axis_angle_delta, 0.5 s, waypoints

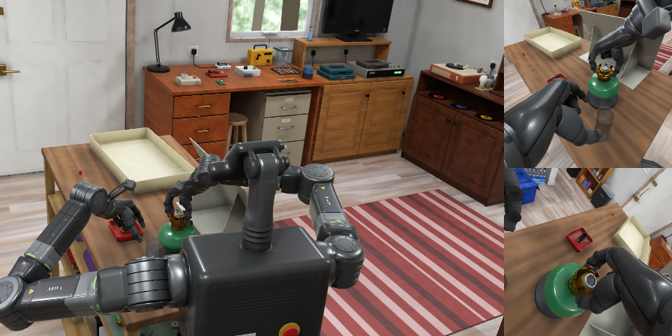R 553 38 157, 0 -1 -100, 86 51 -1, 50, tips 14 14 124, 24 79 125, 6 80 125, -10 43 56, -22 42 51. L 439 173 192, -14 -52 -84, -97 26 -1, 39, tips 16 -10 124, 15 -83 125, 6 -43 74, -10 -40 66, -22 -39 60. Base. Camera -918 391 1049, 84 -33 -42, -32 -94 10

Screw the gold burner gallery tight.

right position: -0.1 0.0 -0.1; rotation: -0.01 0.01 -1.00 53.4; gripper: 3.5; thumb: 0.2 2.5 -0.5; index: -0.2 -1.3 -0.2; middle: 0.0 -1.3 -0.2; ring: -0.1 0.0 0.1; little: 0.0 0.0 0.0
left position: 0.0 0.0 0.0; gripper: 3.8; thumb: 0.0 0.0 0.0; index: 0.0 0.0 0.0; middle: 0.0 0.0 0.0; ring: 0.0 0.0 -0.1; little: 0.0 0.0 0.0
base: 0.0 0.0 0.0
